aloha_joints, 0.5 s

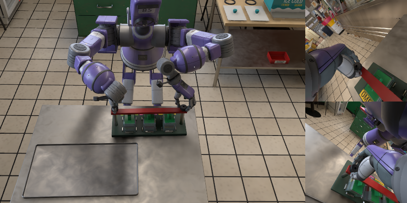R joints 140 22 -105 68 133 -115 -135, 498 -122 960, -1 0 -100, -100 -7 1, 26, tips 15 23 124, 24 63 126, 6 64 126, -10 40 65. L joints 150 39 -108 116 85 -110 139, 487 197 960, 0 0 -100, -36 -93 0, 27, tips 15 -25 124, 24 -67 126, 6 -67 126, -10 -41 66. Torso joints 317. Base. Camera 1535 15 2019, -71 2 -70, 1 100 3
[2.621, 0.680, -1.882, 2.021, 1.476, -1.918, 2.425, 0.28, 0.015, -0.025, 0.124, 0.024, -0.067, 0.126, 0.006, -0.067, 0.126, -0.010, -0.041, 0.066, 2.437, 0.376, -1.831, 1.186, 2.318, -2.014, -2.353, 0.27, 0.015, 0.023, 0.124, 0.024, 0.063, 0.126, 0.006, 0.064, 0.126, -0.010, 0.040, 0.065, 0.317, 0.000, 0.000, 0.000]

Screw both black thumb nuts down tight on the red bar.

[2.617, 1.036, -1.822, 2.272, 1.203, -1.449, 1.469, 0.09, 0.016, -0.039, 0.121, 0.023, -0.058, 0.124, 0.006, -0.061, 0.123, -0.010, -0.041, 0.061, 2.508, 0.656, -1.899, 1.412, 2.505, -1.491, -1.565, 0.09, 0.016, 0.034, 0.122, 0.022, 0.057, 0.123, 0.006, 0.057, 0.123, -0.010, 0.040, 0.060, 0.316, 0.000, 0.000, 0.000]
